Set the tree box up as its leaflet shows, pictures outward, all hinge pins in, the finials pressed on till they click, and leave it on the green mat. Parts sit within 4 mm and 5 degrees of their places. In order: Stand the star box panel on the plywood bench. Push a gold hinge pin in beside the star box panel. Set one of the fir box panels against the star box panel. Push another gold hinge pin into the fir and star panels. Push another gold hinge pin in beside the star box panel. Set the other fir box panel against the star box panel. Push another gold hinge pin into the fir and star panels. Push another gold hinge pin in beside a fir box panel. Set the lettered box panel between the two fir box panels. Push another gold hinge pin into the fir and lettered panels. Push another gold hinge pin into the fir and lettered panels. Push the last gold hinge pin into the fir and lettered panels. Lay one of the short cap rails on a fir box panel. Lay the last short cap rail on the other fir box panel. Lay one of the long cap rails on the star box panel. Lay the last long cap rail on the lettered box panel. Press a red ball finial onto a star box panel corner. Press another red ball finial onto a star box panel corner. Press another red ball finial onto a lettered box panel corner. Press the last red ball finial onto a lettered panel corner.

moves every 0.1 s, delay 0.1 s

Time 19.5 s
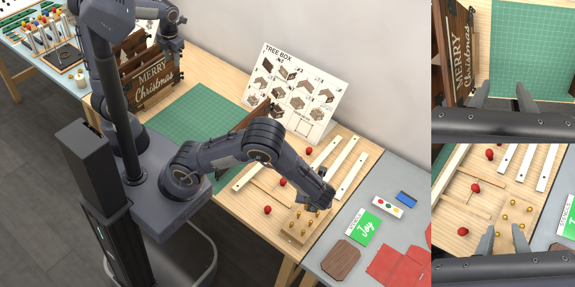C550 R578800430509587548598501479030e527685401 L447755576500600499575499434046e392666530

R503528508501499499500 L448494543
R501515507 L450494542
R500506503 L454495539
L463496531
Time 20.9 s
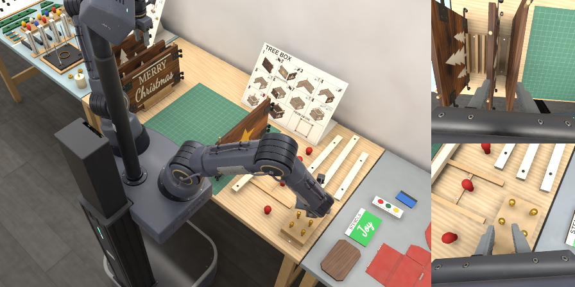C550 R580808432510587549598500480030e532691399 L419752601500600500575500434046e390667533

hold
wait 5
R499506504 L495509503
R500512508 L491520507
R500514509 L487532510
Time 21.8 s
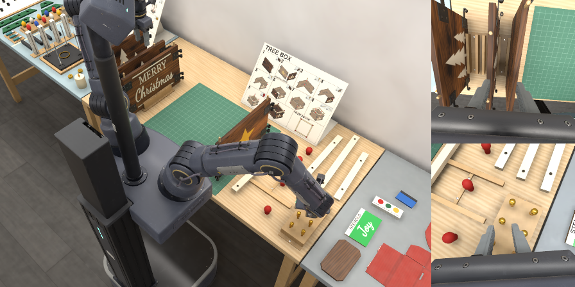C550 R579809433510587549598500480030e532691399 L419753601500600500575500434046e390667534

R501511508 L486537511
R500510506 L487539508
R500507504 L491535505
R499504502 L494533503
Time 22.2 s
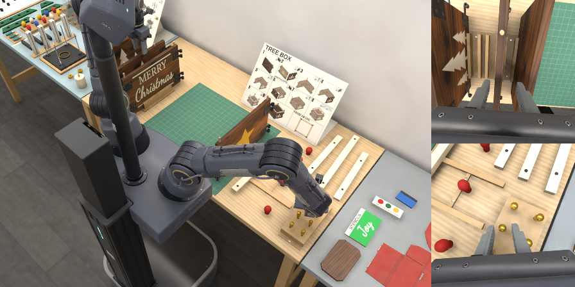C550 R580814437510587549598501480030e536696398 L414768606500600499575500434046e393671541

L497531501
L499526500
L499520500
L499510499
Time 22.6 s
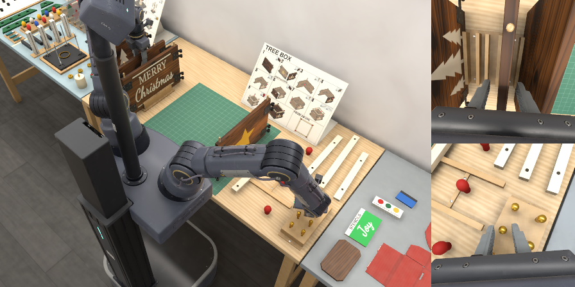C550 R580815437510587549598500480030e537697398 L413782607500600500575500434046e396674548

L499503499
hold
R499499499500500499470 L499499500500500500460
L499499500500500500460
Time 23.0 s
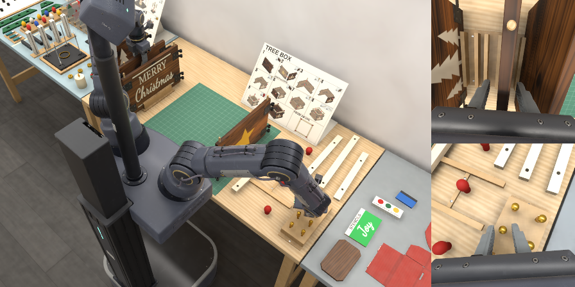C550 R580815437510587549598500480030e537697398 L413785607500600500575500434046e396675549

R499500500500500500500 L499500500500500500460
R500500500
L499500499500500500468
R499499499 L499499499
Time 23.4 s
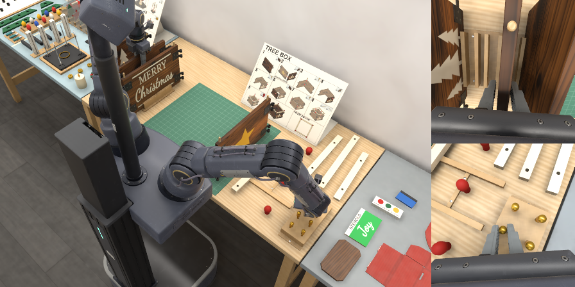C550 R580815437510587549598500480014e537697398 L413785607500600500575500434017e397675549

hold
hold
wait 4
L499486499
L499472499
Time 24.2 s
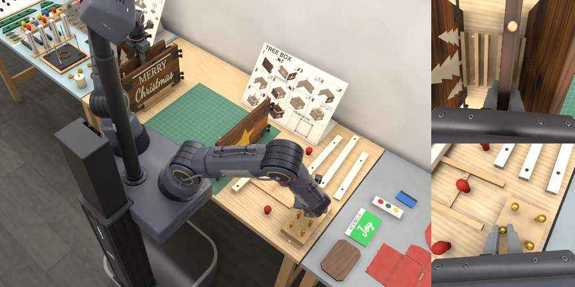C550 R580815437510587549598500480013e537697398 L413785607500600500575500434015e397675549

L499459501
L500453500
L500446500
L500441500
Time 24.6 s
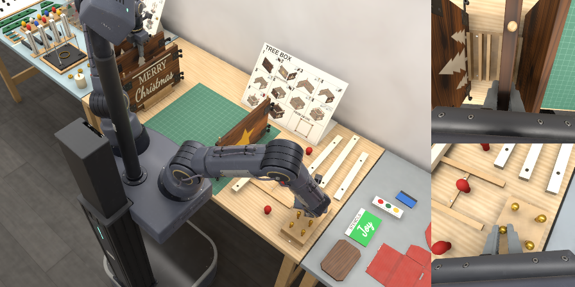C550 R580815437510587549598500480013e537697398 L412770607500600499575500434015e394671543

L499438500
L499437500
L499436500
L500435500
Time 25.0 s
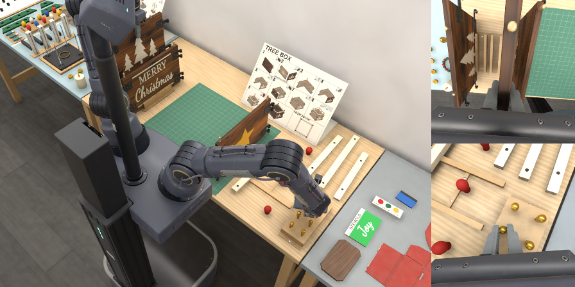C550 R580815437510587549598500480013e537697398 L412742607500600499575500434015e389667533

L502436499501498500500
L505437498501495500500
L513445495501487499500
L521457492501479499500
